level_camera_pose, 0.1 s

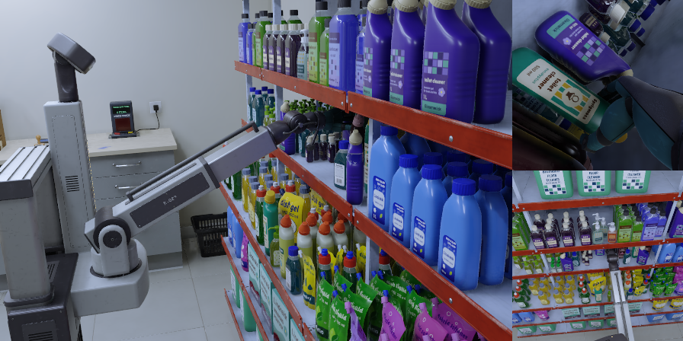R 343 337 1717, 95 6 -31, 31 1 95, 77, tips 15 1 122, 21 93 122, 4 94 123, -12 94 119, -28 94 102. Base. Camera 832, -1 27 96, 100 4 0
R586584679595506469531501595077t500500500i500500500m500500500r500500500l500500500 B500500500

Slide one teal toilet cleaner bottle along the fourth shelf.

R587584679593506464536501593078
